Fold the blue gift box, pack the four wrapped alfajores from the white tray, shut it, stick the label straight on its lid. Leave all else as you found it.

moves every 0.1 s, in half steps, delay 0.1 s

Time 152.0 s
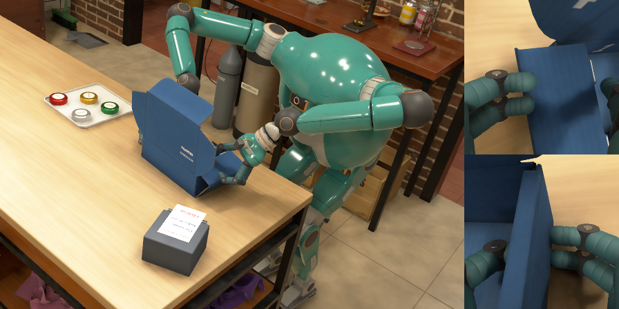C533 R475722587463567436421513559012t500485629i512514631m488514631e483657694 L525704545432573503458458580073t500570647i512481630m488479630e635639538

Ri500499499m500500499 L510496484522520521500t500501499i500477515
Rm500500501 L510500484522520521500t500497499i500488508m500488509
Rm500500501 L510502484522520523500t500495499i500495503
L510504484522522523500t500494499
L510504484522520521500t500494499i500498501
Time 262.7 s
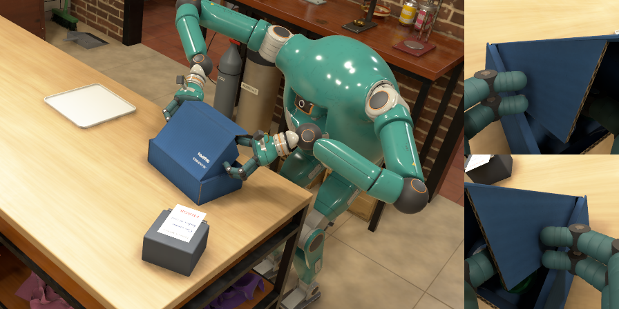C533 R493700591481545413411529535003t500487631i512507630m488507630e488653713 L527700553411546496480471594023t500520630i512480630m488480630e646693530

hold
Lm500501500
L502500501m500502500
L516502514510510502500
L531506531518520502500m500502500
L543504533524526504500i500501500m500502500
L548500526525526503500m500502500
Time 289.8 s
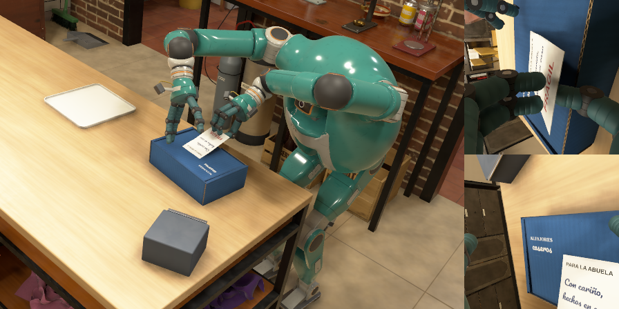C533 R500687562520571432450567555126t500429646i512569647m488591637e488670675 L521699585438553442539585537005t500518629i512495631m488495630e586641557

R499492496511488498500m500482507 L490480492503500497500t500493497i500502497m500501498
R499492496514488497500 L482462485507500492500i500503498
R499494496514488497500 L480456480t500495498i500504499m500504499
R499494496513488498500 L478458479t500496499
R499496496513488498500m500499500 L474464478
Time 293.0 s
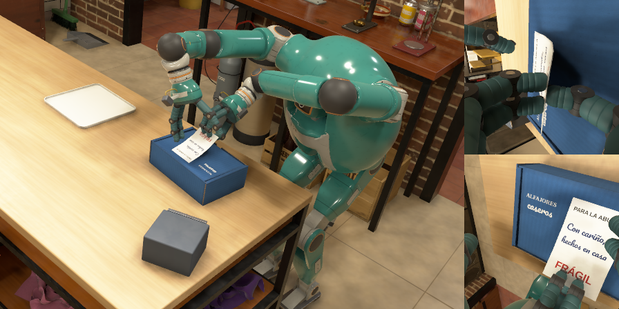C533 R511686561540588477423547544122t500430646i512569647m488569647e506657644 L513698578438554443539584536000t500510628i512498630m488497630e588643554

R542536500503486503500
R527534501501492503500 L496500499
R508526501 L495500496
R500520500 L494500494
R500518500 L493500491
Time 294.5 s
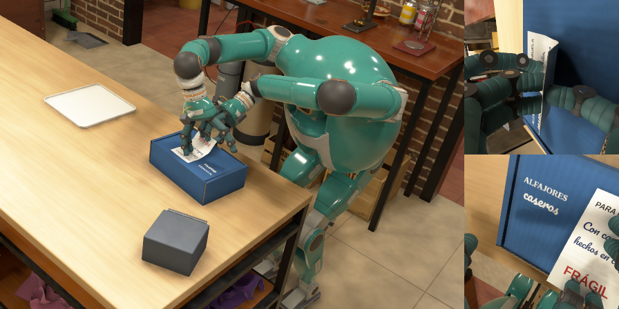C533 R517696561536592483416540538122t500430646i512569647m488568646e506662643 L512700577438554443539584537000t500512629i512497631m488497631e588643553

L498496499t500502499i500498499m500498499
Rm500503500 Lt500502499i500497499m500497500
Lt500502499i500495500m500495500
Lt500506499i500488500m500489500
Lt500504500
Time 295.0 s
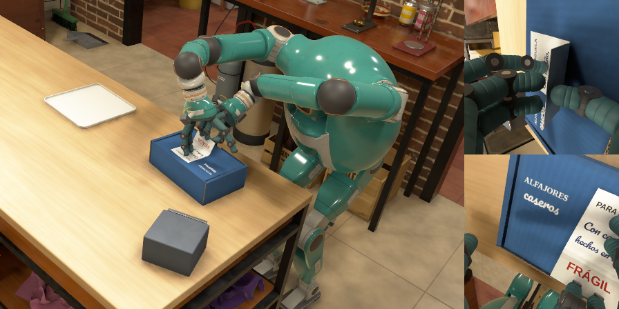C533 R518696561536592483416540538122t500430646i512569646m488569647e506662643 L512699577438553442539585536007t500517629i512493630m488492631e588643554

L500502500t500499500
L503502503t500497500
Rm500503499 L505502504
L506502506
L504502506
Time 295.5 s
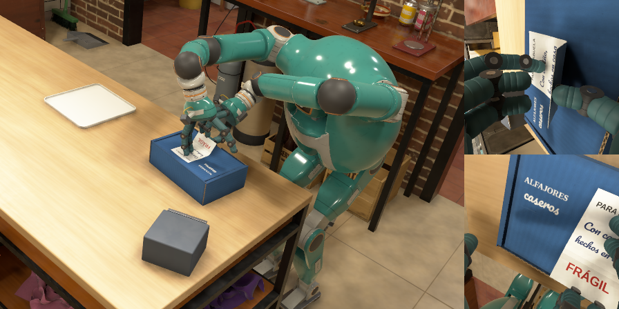C533 R518696561536592483416540538122t500430646i512569646m488569647e506662643 L513699578438553443539585536017t500518629i512483630m488484630e588642554

L505502504
Ri500499501m500503499 L505502504
L505500504
hold
Ri500498501
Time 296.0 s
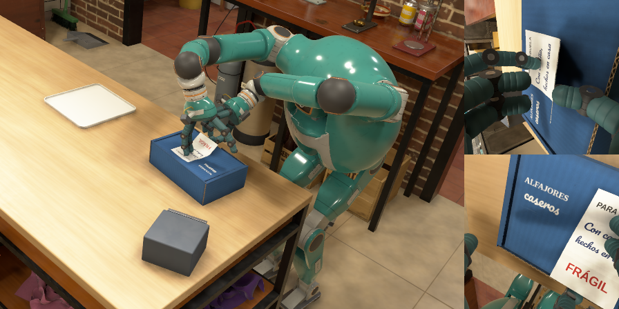C533 R518696561536592483416540538122t500430646i512570646m488569647e506662644 L515699579438553443539585536017t500517629i512483630m488484630e588642554

Rm500503499
hold
L498502499
hold
hold
L497504497
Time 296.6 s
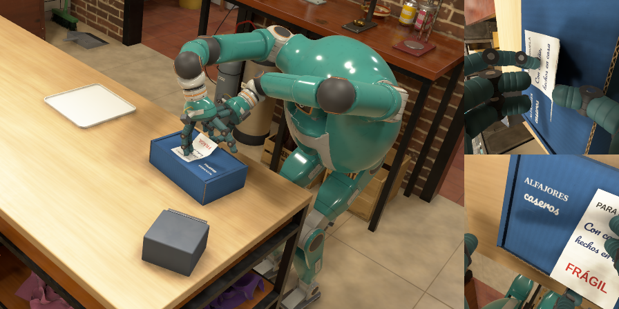C533 R518696561536592482416540538122t500430646i512569646m488569647e506662644 L515699580438553443539585536017t500517629i512483630m488484630e588642554

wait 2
Ri500498501
hold
Rm500504498 L500502500
L503502503
L506500506
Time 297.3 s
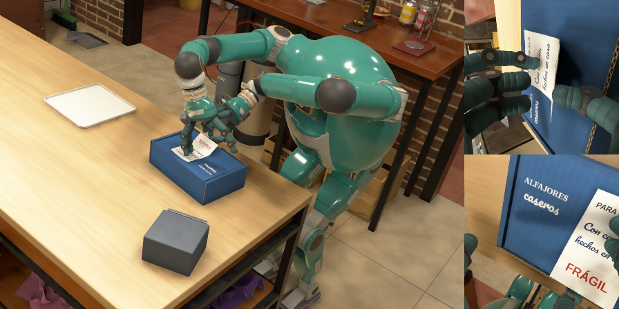C533 R518696561536592482416540538123t500430646i512569646m488570646e505662644 L515699580438553443539585536017t500517629i512483630m488484630e588642554

Ri500498502 L508500507
Rm500501500 L511500510
Rm500500501 L517500517
Rm500498501 L516500514
Rm500497501 L507500505
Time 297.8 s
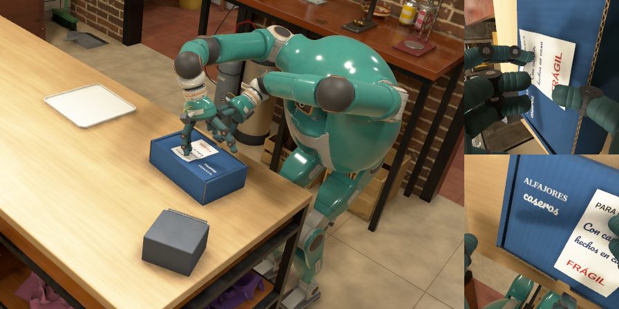C533 R518696561536592482416540538124t500430646i512569647m488572646e505662644 L519699583438553443539585536017t500517629i512483630m488484630e587642555

Rm500496501
hold
Ri500499501m500499501
hold
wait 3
R501508498i500499500m500500499 L539486491504500499500t500509500i500492500m500491500
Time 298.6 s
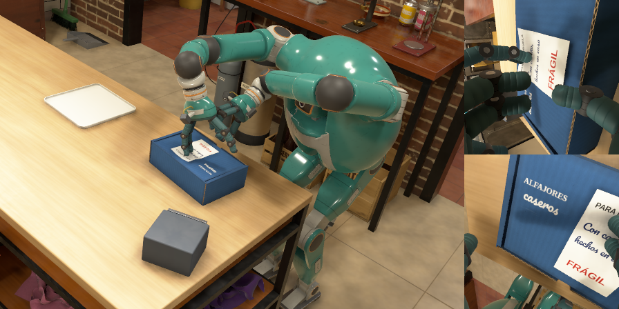C533 R518696561536592482416540538122t500430646i512569647m488569647e505662644 L520698584438553443539585536017t500517629i512483630m488484630e587641555

R499494497500502489500 L579472482510500497500t500516501i500484502m500483502
R500490483499514491500 L593468468521498495500t500518507i500477513m500476513
R502490471498526495500i500501500 L587476459530496494500t500518513i500480514m500481514
R502494465499532497500 L583480453534496493500t500513512i500488510e635486432
R500496464499534497500 L580480450537498492500
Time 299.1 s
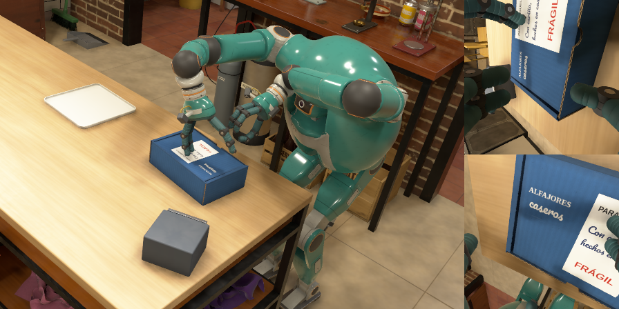C533 R518694557536590477423543548122t500430646i512568647m488569646e507661642 L540693577440564452541576551064t500539639i512459643m488459643e612636540

R498496463500534500500m500500501 L580480450537496492500m500499501
R500498466500532500500 L579482452537496492500
R501504479500520500500 L579482452537496492500
R500512494500508500500 L578480449535498491500
R501518498 L579480448535498491500
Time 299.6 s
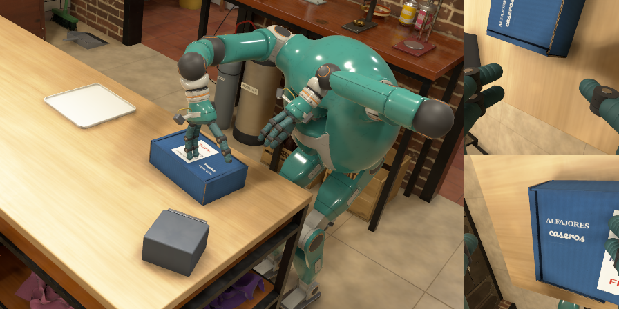C533 R517694549530590469438543565122t500430646i512569647m488569647e509660640 L559688566446580473543554572070t500544644i512457645m488457645e647639533

R501518498 L573482452535496491500
R501516498 L546488472523498496500
R501514498 L514498490
R498502499i500500499
R501490504
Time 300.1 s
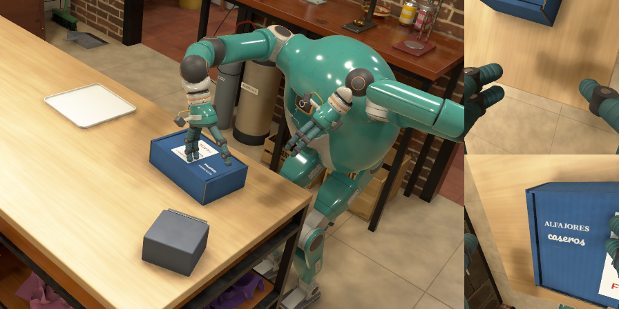C533 R518696549529591469438542566122t500430646i512569647m488569647e509661640 L574685557450586492545534583070t500544644i512457645m488457645e672644538

R525486526
R550490550i500501500
R561496560
R558500557e463502550
R538506535e480500527
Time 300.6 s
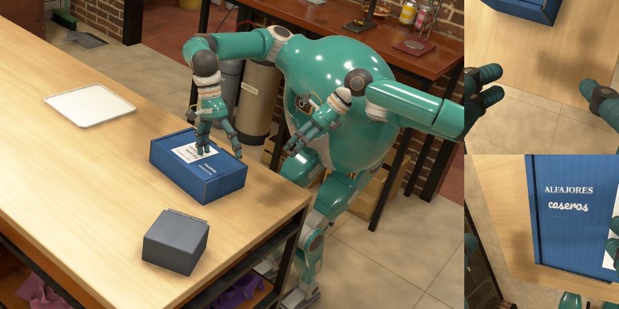C533 R526693558530590468438543566122t500430646i512569646m488569647e502662648 L574685557450586492545534583070t500544644i512457645m488457645e672644537

R514514514
R503518499
R501518496
R503512499
R500508500
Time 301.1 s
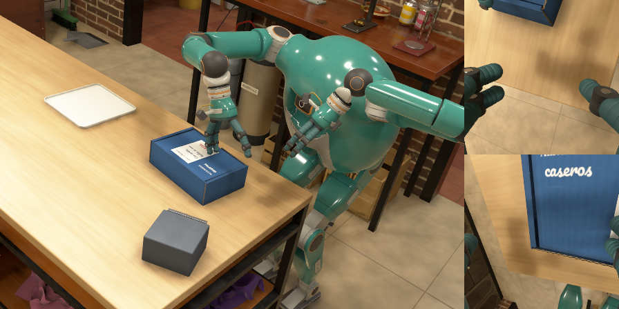C533 R531696562530590468438544566123t500430646i512570646m488569647e499663652 L574685557450586492545534583070t500544644i512457645m488457645e672644537

R500496500i500499501
R500486500
R500484500
hold
hold
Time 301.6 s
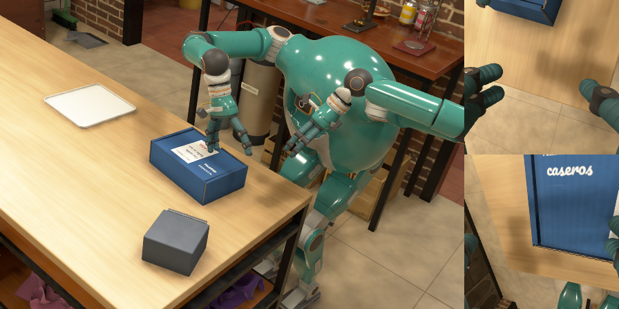C533 R531694562530590469438543566122t500430646i512569647m488569647e499662652 L574685557450586492545534583070t500544644i512457645m488457645e672644537

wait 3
L502500501
hold
L502500501
hold
hold
R479498524499500502500
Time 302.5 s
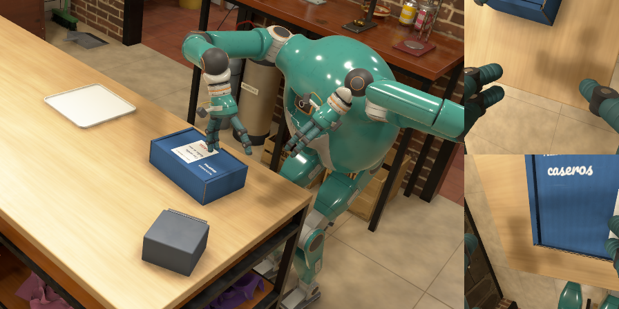C533 R531694562531590469438544565122t500430646i512569647m488569647e499662652 L574685557450586492545534583070t500544644i512457645m488457645e672644537

R459498543
R466504535
R489514513 L500500500
R503518499
R503518497500500500500
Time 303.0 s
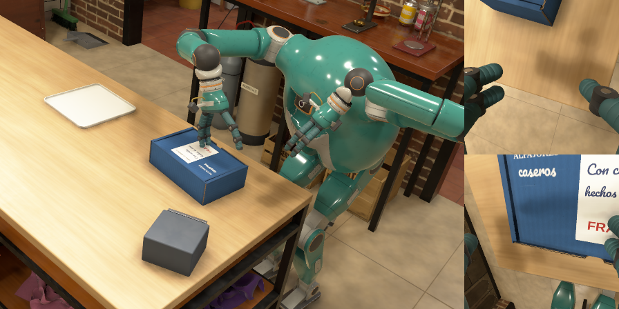C533 R525696568530590468438544565122t500430646i512568647m488569647e495664659 L574685557450586492545534583070t500544644i512457645m488457645e672644538

R503512499
R500510500
R500498500i500501500
R496486505
R479482524
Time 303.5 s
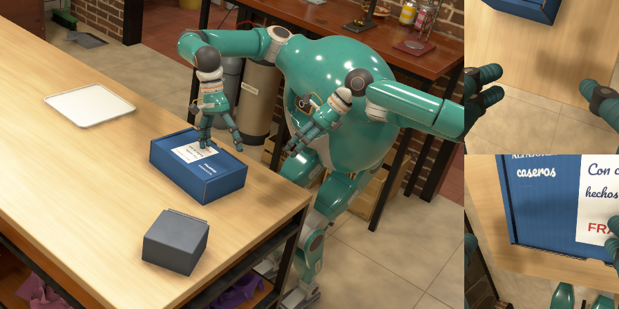C533 R525695568529590469438543565122t500430646i512569647m488569647e495663659 L574685557450586492545534583070t500544644i512457645m488457645e672644538

R462490540
R469504531
R490512511
R501516498
R503518497
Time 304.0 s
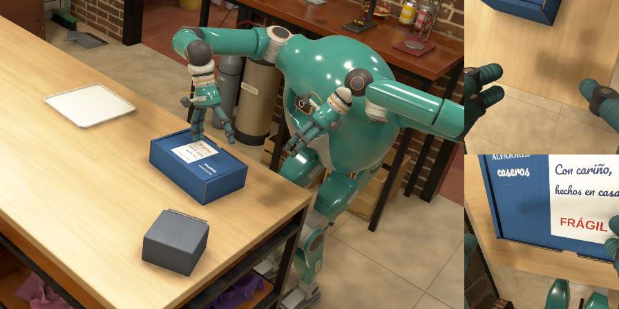C533 R520696574530590468438544565122t500430646i512569647m488569647e492665665 L574685557450586492545534583070t500544644i512457645m488457645e672644538

hold
Ri500499500
R500498500
R495486496
R473482475
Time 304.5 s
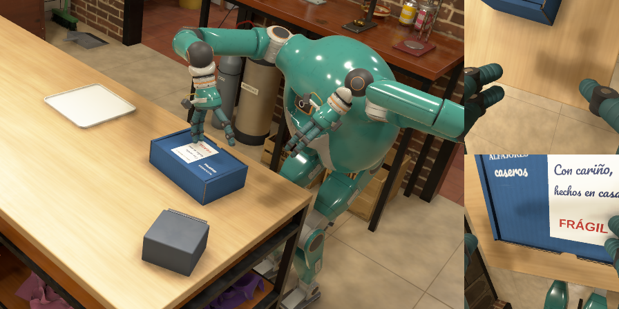C533 R520696574529590469438543565122t500430646i512569647m488569647e492664664 L574685557450586492545534583070t500544644i512457645m488457645e672644538

R449490452
R439498440
R439500444
R464504466
R488512487
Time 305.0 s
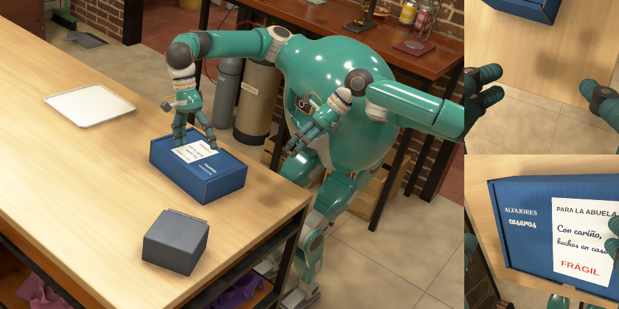C533 R506694561530590469438544565122t500430646i512569647m488569647e499662652 L574685557450586492545534583070t500544644i512457645m488457645e672644538

R499518497
R503520499
R503516499
R501512498i500501500
R500500500m500500499
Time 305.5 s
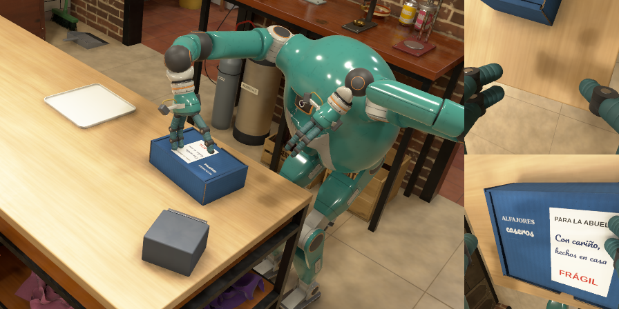C533 R506696561528591469437542565122t500430646i512568647m488569647e499662652 L574685557450586492545534583070t500544644i512457645m488457645e672644538

R499490502
R499488502
Rm500501500
R500498500
hold
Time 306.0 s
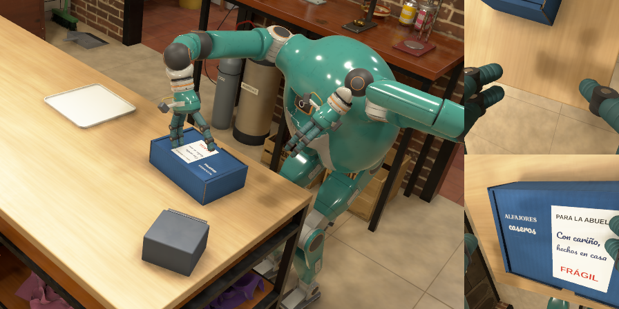C533 R506694561530590468438543565123t500430646i512569647m488569646e499662652 L574685557450586492545534583070t500544644i512457645m488457645e672644538

R499494504
R489470530
R479446558
R470452583
R467474597502500501500
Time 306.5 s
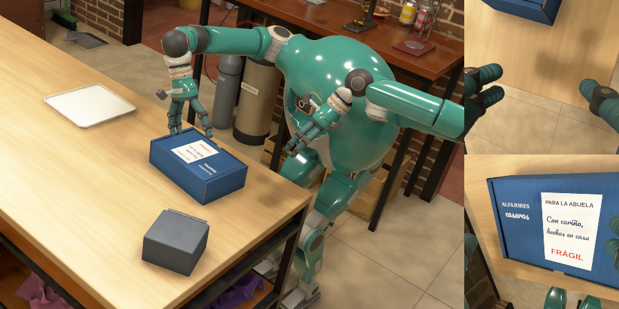C533 R502686572529590468438544565123t500430646i512569647m488569646e494659662 L574685557450586492545534583070t500544644i512457645m488457645e672644538

R463488602
R465490602
R465490602502498501500
R465488602504498501500
R465488602
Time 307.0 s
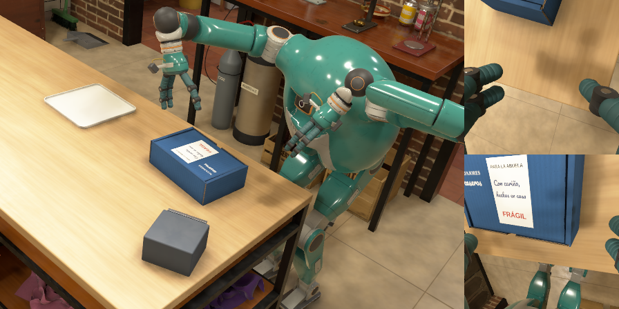C533 R492682600528591469437542566123t500430646i512569647m488569646e486659687 L574685557450586492545534583070t500544644i512457645m488457645e672644538

R465490602502500501500e496486592
R463488602502500501500e502486590
R468488595
R481494557
R493498519
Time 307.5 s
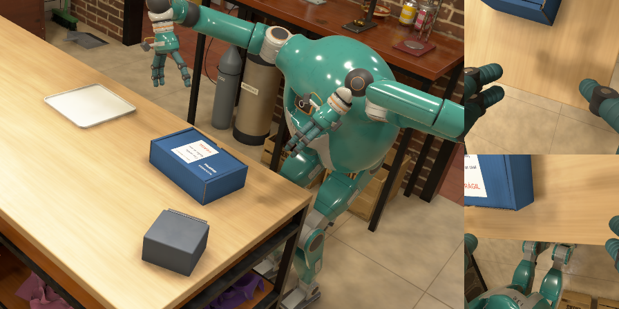C533 R484680624528591469437541566123t500430646i512569647m488569646e487657708 L574685557450586492545534583070t500544644i512457645m488457645e672644538

hold
R501500498502500501500
R500500500
hold
hold
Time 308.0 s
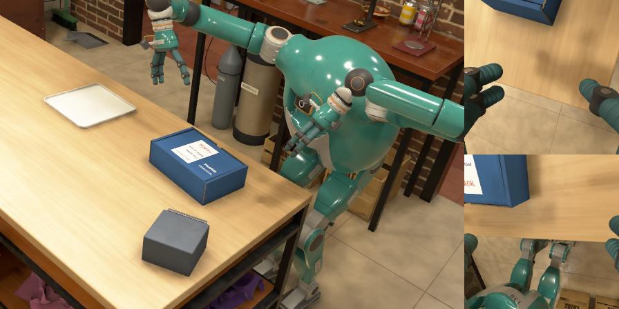C533 R484680624528591470437541566123t500430646i512569647m488569646e487657708 L574685557450586492545534583070t500544644i512457645m488457645e672644538

hold
hold
hold
hold
hold
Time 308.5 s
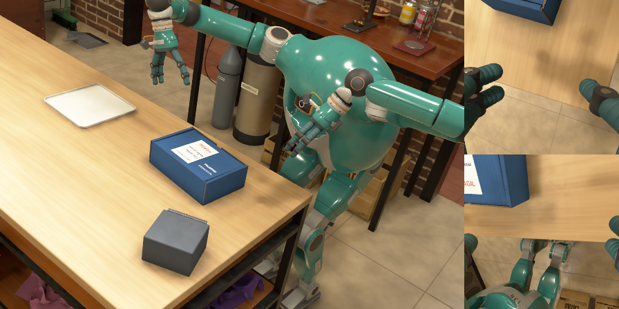C533 R484680624528591470437540566123t500430646i512569647m488569646e487657708 L574685557450586492545534583070t500544644i512457645m488457645e672644538

hold
hold
hold
hold
hold
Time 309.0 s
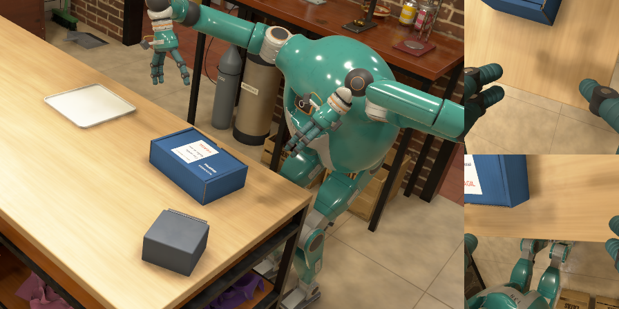C533 R484680624528591470437540566123t500430646i512569647m488569646e487657708 L574685557450586492545534583070t500544644i512457645m488457645e672644538

done
